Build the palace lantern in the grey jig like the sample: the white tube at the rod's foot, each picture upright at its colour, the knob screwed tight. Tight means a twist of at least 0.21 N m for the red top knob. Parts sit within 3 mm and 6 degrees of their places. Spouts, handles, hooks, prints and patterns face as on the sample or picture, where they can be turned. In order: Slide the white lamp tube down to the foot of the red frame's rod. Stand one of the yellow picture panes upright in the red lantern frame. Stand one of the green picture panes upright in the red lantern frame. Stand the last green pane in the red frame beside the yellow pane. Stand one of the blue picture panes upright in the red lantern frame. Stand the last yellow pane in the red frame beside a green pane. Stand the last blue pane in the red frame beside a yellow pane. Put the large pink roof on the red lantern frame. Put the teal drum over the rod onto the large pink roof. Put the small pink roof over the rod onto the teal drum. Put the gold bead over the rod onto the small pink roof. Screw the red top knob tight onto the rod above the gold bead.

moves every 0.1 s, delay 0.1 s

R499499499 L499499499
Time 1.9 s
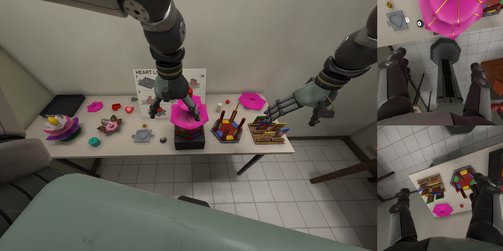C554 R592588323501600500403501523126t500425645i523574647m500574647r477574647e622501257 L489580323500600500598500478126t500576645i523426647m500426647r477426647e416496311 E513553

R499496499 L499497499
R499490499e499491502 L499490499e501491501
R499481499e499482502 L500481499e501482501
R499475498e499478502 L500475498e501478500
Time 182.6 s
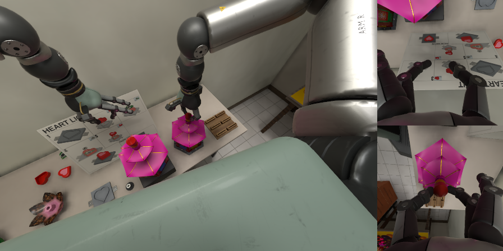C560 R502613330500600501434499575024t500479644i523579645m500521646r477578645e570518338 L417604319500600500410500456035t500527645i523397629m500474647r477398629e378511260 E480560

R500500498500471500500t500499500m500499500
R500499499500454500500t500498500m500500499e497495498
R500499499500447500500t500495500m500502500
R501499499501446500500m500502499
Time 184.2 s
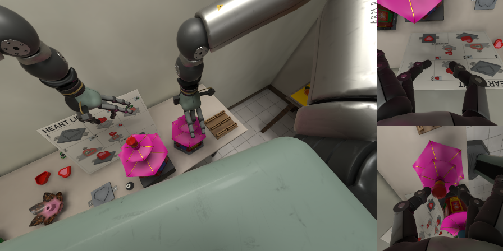C560 R501613330500600500545500411036t500472644i523602630m500526647r477602630e568509335 L417604319500600500410500456035t500527645i523397629m500474647r477398629e378511260 E480560

R500500499501446500500i500501500e495494497
R500500499501446500500
R501499499500446500500
R501499499500446501500e498494497
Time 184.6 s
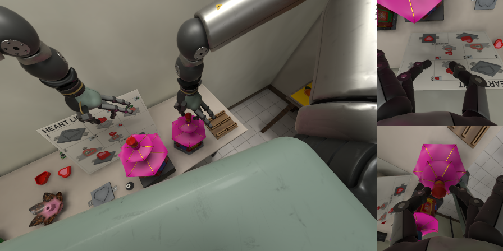C560 R501613330501600500596500472036t500472644i523603629m500526647r477602629e567506333 L417604319500600500410500456035t500527645i523397629m500474647r477398629e378511260 E480560

R501499499500446501500
R501499499500447501500
R501500499500446500500e496494497
R500500499501446500500
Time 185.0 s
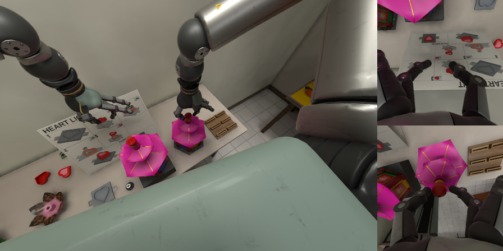C560 R502613330500600500586500551036t500472644i523603629m500526647r477602629e566504332 L417604319500600500410500456035t500527645i523397629m500474647r477398629e378511260 E480560

R500499499501447501500
R501499499500447501500t500501500m500498500e497493496
R501499499500447500500t500504500m500495500
R501499499500450500500
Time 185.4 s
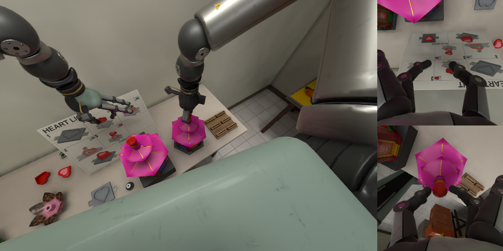C560 R502613330500600500522500598036t500472644i523603629m500526647r477602629e565501330 L417604319500600500410500456035t500527645i523397629m500474647r477398629e378511260 E480560

R500499499500472501500t500504500m500495500
R500499500500498500500t500504501m500499500
R501500499500525500500t500504501m500501500
R501500499500545500500t500504501m500501500e502505503
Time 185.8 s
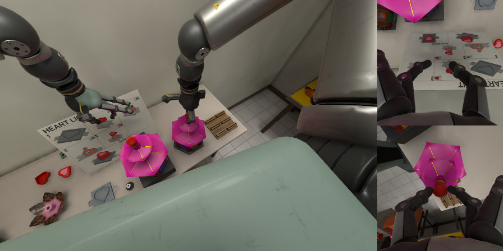C560 R501613330500600500479500598028t500476645i523603629m500522647r477602629e564500329 L417604319500600500410500456035t500527645i523397629m500474647r477398629e378511260 E480560

R501499499500553500500t500503499i500499501m500492498r500500501
R500499499500554499500t500507497i500496503m500484495r500498502
R500500499500555499500t500511495i500494505m500479492r500494505
R500500499500555500500i500494505m500481493r500494505e502506504
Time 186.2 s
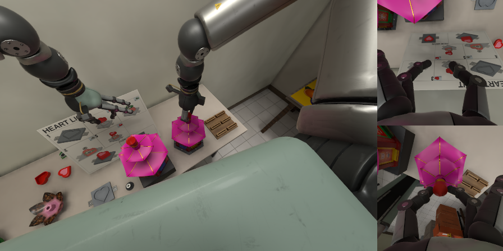C560 R501613330500600500551500586025t500478645i523602630m500521646r477602629e565502331 L417604319500600500410500456035t500527645i523397629m500474647r477398629e378511261 E480560

R501499499500555500500t500513495i500494505m500481493r500494505
R501499499500555500500i500494505m500482494r500494505
R501499499500555500500i500493505r500493505e500507503
R501499500500555500500i500493505r500493505
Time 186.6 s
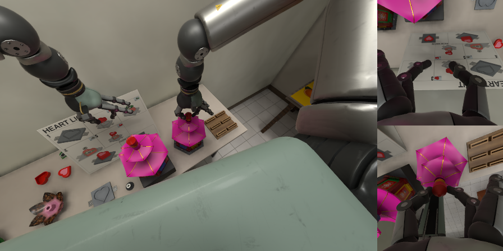C560 R501614330500600500598500520023t500478645i523595636m500519646r477595635e567505333 L417604319500600500410500456035t500527645i523397629m500474647r477398629e378511260 E480560

R501499500500554500500i500496503r500493504
R501499499499554499500i500496502r500493504e500506504
R501500499499555499500i500499501r500493504
R501500499500555500500r500493504
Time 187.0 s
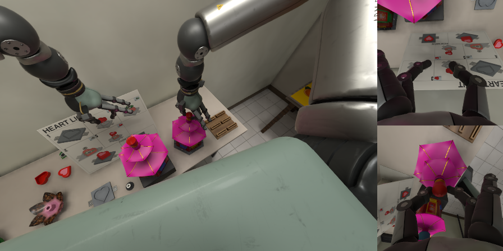C560 R501613330500600500581500442023t500478645i523589640m500519646r477587640e567508334 L417604319500600500410500456035t500527645i523397629m500474647r477398629e378511260 E480560

R501500499500555500500i500497501r500493503e502506502
R502500499500555499500i500499501
R502500499500555499500
R501500498500555500500t500512496i500498501r500499501e501508504
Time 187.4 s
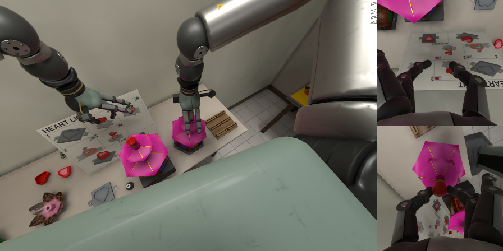C560 R501613330500600500512500401023t500479644i523586642m500519646r477579644e568510335 L417604319500600500410500456035t500527645i523397629m500474647r477398629e378511260 E480560

R501500498500555500500t500513496i500501499
R502500499499554500500e501505502
R502500499499555500500
R502500499500554499500
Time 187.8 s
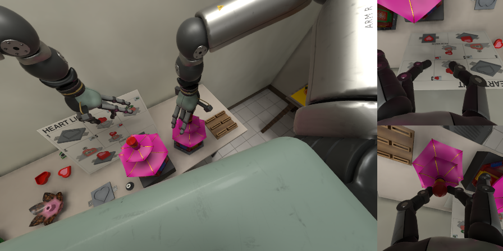C560 R501613330500600500434500424023t500479644i523583644m500519646r477578645e569513336 L417604319500600500410500456035t500527645i523397629m500474647r477398629e378511260 E480560

R501500498500555499500e499506503
R500500498500555500500
R501500498500554500500e500505502
R501500498500554500500
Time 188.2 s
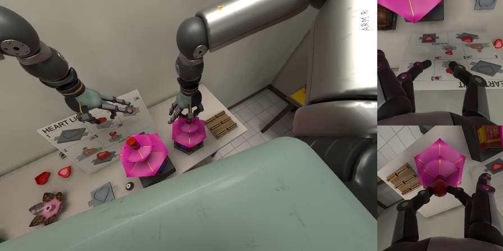C560 R501613330500600500400500498023t500479645i523584643m500519646r477578645e570516337 L417604319500600500410500456035t500527645i523397629m500474647r477398629e378511260 E480560

R500500498500554500500
R500500498499550500500e499505502
R500500498499532500500t500512496m500481493
hold
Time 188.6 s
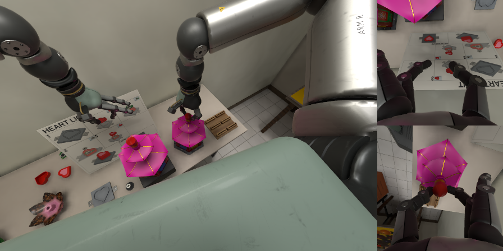C560 R501614330500600500429500570023t500479645i523584643m500520646r477578645e570518338 L417604319500600500410500456035t500527645i523397629m500474647r477398629e378511260 E480560

hold
hold
hold
hold
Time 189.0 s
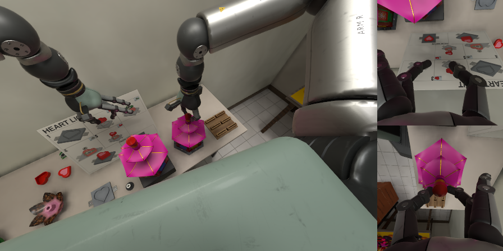C560 R501614330500600500436500577023t500479645i523584643m500520646r477578645e570518338 L417604319500600500410500456035t500527645i523397629m500474647r477398629e378511260 E480560

hold
hold
hold
hold
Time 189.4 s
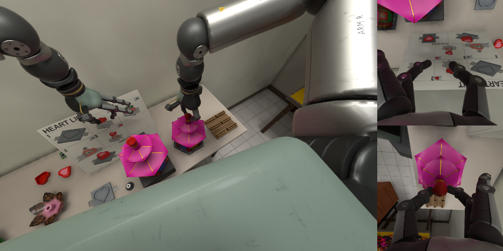C560 R501614330500600500436500577023t500479645i523584643m500520646r477578645e570518338 L417604319500600500410500456035t500527645i523397629m500474647r477398629e378511260 E480560

R501500499500499499500t500508498i500503498m500487496
R501500499500496500500t500502499i500501500m500497499
R500500498500492500500t500499500m500501500
R500499498500487500500
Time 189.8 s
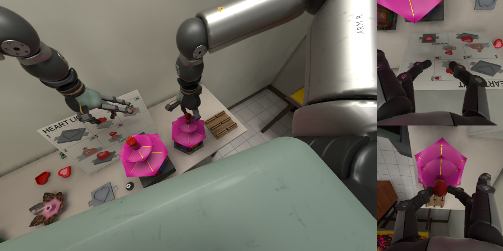C560 R502614330500600500434500575024t500479645i523583644m500520646r477578645e570518338 L417604319500600500410500456035t500527645i523397629m500474647r477398629e378511260 E480560

R500499498500471500500t500499500
R500499499500455500500t500498500i500499501m500500499e498497499
R501499499500448500500t500495500i500503498m500502500r500504498
R501500499501446501500t500494500i500509494m500504500r500513493e497494497
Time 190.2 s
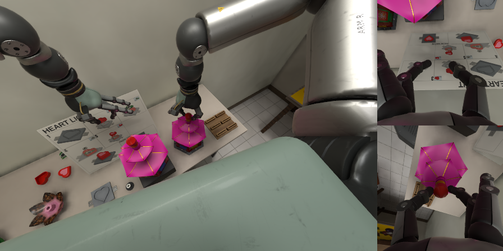C560 R501613330500600500409500541028t500477645i523584643m500523647r477578645e570517338 L417604319500600500410500456035t500527645i523397629m500474647r477398629e378511260 E480560

R501500499501446501500i500508495m500504500r500517490
R501499499500446500500i500513490m500503500r500517489
R501499499500446500500t500499500i500508494m500501500r500511492e497495498
R500499499500446501500i500507495r500509493
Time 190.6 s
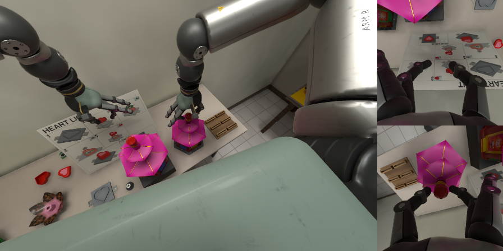C560 R501614330500600500408500461037t500472645i523591639m500527647r477593637e569515337 L417604319500600500410500456035t500527645i523397629m500474647r477398629e378511260 E480560

R500499499501446501500i500508493
R501500499501447500500e496494498
R500500499500446500500r500502498
R500499499500446501500
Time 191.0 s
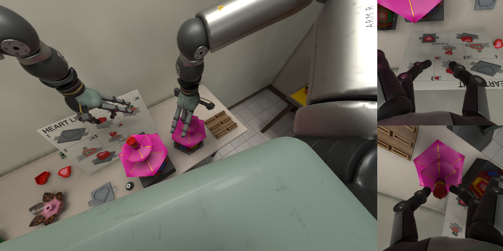C560 R502614330500600500465500406038t500472645i523598633m500527647r477602630e568512336 L417604319500600500410500456035t500527645i523397629m500474647r477398629e378511260 E480560

R501499499500446501500e498494497
R501499499501446500500
R500499499501446500500i500504496
R500499499500446501500i500506494e497495497
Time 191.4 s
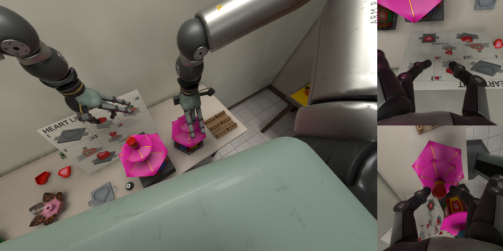C560 R501614330500600500545500411037t500472645i523598633m500527647r477603629e568509335 L417604319500600500410500456035t500527645i523397629m500474647r477398629e378511260 E480560

R500499499500447501500
R501499499501446501500
R501499499501446501500i500504496e496494497
R500500499500447500500
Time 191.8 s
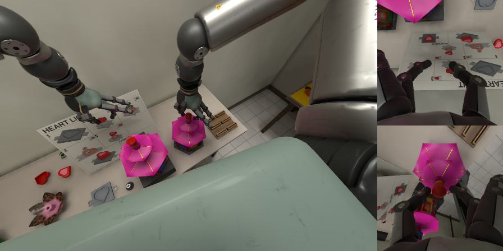C560 R501613330500600500596500472037t500472645i523599632m500527647r477603629e567507334 L417604319500600500410500456035t500527645i523397629m500474647r477398629e378511260 E480560

R500500499500447500500
R500499499500447501500e497494496
R501499499501446501500
R501499498501446501500i500504496
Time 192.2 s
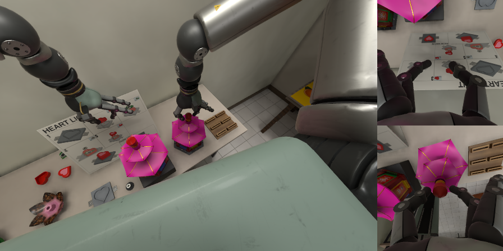C560 R501614330500600500586500550037t500472645i523598633m500527647r477603629e566504332 L417604319500600500410500456035t500527645i523397629m500474647r477398629e378511260 E480560

R501499499500447500500
R501499499500446500500t500502500m500498500e494493496
R500500499500446501500t500505500m500495500
R500499499501450501500m500495500
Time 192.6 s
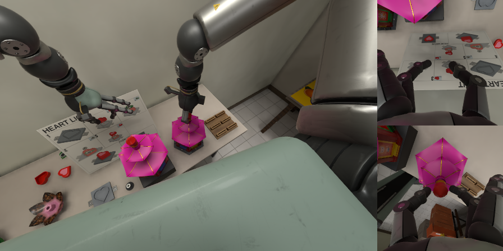C560 R501613330500600500523500597037t500472645i523598633m500527647r477603629e564501330 L417604319500600500410500456035t500527645i523397629m500474647r477398629e378511260 E480560

R501499499501472500500t500505500m500495500
R501499499500498500500t500505500m500495500
R501500499499525500500t500505500m500499500e500503502
R501500499500546500500t500505500
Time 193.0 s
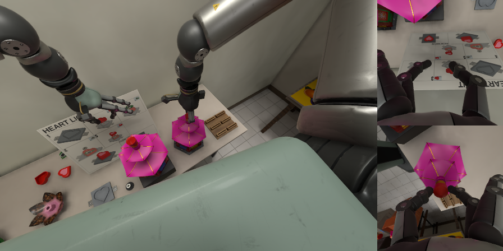C560 R501613330500600500480500598028t500477645i523598633m500523647r477603629e564500330 L417604319500600500410500456035t500527645i523397629m500474647r477398629e378511260 E480560

R501500498500553499500t500502499i500504496m500494498r500499501
R501500499500555499500t500506497i500502498m500486495r500495504e502507505
R501500499500555500500t500510496i500498501m500478492r500494505
R501499499500555500500t500512496i500496503m500478492r500494505
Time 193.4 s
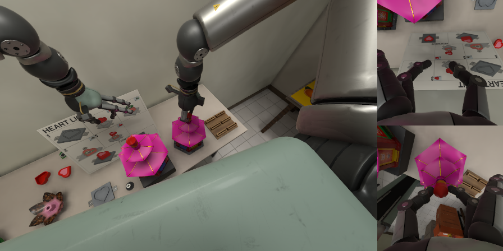C560 R501613330501600500552499586026t500479645i523598633m500522647r477602630e565502331 L417604319500600500410500456035t500527645i523397629m500474647r477398629e378511260 E480560

R501499499500554500500i500495504m500480493r500494505e502506504
R501499499500555500500t500512496i500497502r500494505
R501499498499554500500i500498501r500493505
R500499498499555500500r500493504e500506503
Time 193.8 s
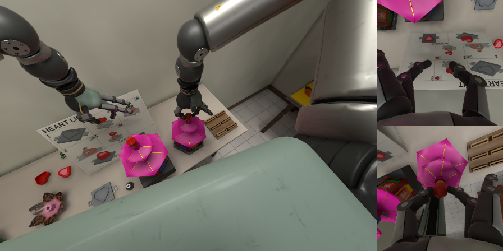C560 R501614330500600500598500520024t500479645i523591639m500520646r477595636e566505333 L417604319500600500410500456035t500527645i523397629m500474647r477398629e378511260 E480560

R500499499500554499500i500497502r500495504
R501499499500553499500i500495503r500494504
R501499499500554500500r500493504e502507503
R501499499500555500500r500497502
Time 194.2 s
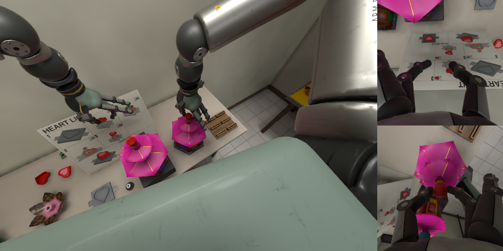C560 R501614330500600500581500442024t500479645i523588641m500520646r477588640e567508334 L417604319500600500410500456035t500527645i523397629m500474647r477398629e378511260 E480560

R501499498499554500500
R501499498499554500500i500498501r500499500e500505502
R501499499500555499500r500500499
R501500499500554499500
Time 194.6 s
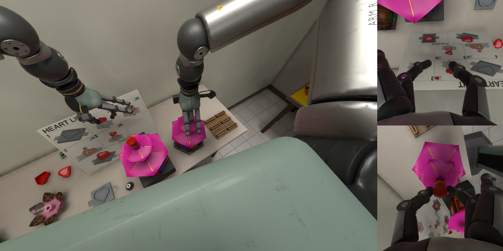C560 R501614330500600500511500401024t500479645i523584642m500520646r477584643e568511335 L417604319500600500410500456035t500527645i523397629m500474647r477398629e378511260 E480560

R500500499499554500500i500498501r500498501
R501499499499555500500r500495502e501505502
R501499498500555500500
R501499498500554499500
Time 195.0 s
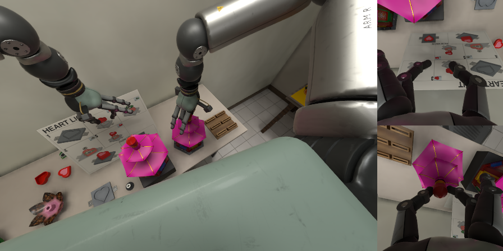C560 R501614330500600500434500425024t500479645i523582643m500520646r477582643e569513336 L417604319500600500410500456035t500527645i523397629m500474647r477398629e378511260 E480560

R500499498500555499500e500506503
R500500499500555500500
R501500499500554500500e501505502
R501499498499554500500
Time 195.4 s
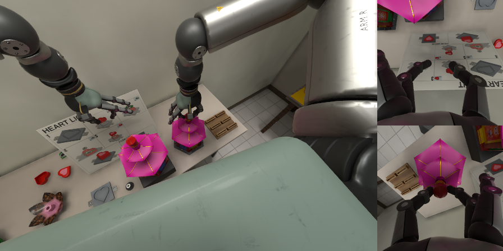C560 R501613330500600501400500497024t500479645i523582644m500520646r477578645e569516338 L417604319500600500410500456035t500527645i523397629m500474647r477398629e378511260 E480560

R501499498499555500500
R501499498500551500500e500505502
R500499498500532500500
R500499498500511500500
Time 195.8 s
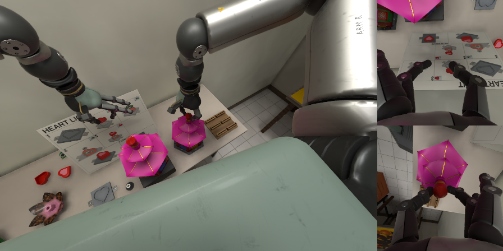C560 R501614330500600500429500570024t500479645i523582644m500520646r477578645e570518338 L417604319500600500410500456035t500527645i523397629m500474647r477398629e378511260 E480560

hold
hold
hold
R501499499500498500500t500509497i500499500m500486495r500499500
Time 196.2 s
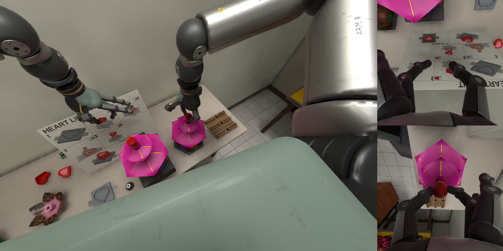C560 R501614330500600500436500577024t500479645i523582644m500520646r477578645e570518338 L417604319500600500410500456035t500527645i523397629m500474647r477398629e378511260 E480560

R501499499500495500500t500503499m500495499r500499500
R500499499500492500500t500499500i500501500m500501500r500501500
R500499498500487500500i500501500r500501500
R500499498500471500500t500499500
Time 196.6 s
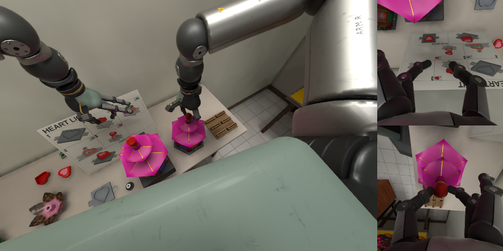C560 R501614330500600500431500572026t500479645i523581644m500522647r477578645e570518338 L417604319500600500410500456035t500527645i523397629m500474647r477398629e378511260 E480560

R501499499500455500500t500499500m500500499e498495498
R501499499501448500500t500496500m500502500
R501499499501446501500t500494500i500507496m500504500r500508496e499495498
R500500499500446501500t500494500i500511493r500514492
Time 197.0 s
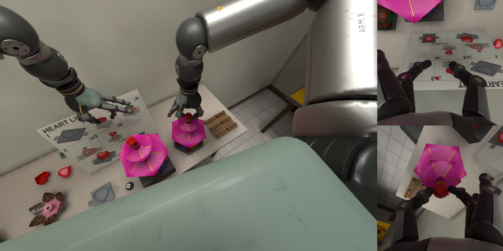C560 R501613330501600500402500522029t500477645i523582644m500523647r477579645e569516338 L417604319500600500410500456035t500527645i523397629m500474647r477398629e378511260 E480560

R500500500500446500500t500497500i500511493r500514492e496493498
R501500500500445500500i500510493m500501500r500513491
R501499499501447501500i500510493r500511492
R501499499501447501500i500508493r500509493
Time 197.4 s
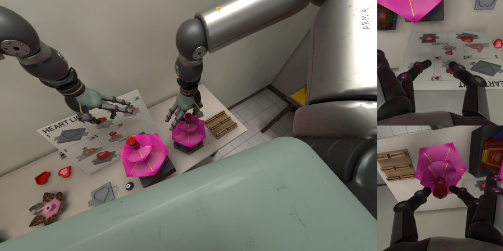C560 R501614330500600500418500443037t500472645i523593637m500527647r477593637e569514337 L417604319500600500410500456035t500527645i523397629m500474647r477398629e378511260 E480560

R501499499500447500500i500506495e496494498
R500499499500446500500r500504497
R500499499501445501500
R501500499501447501500e497494497
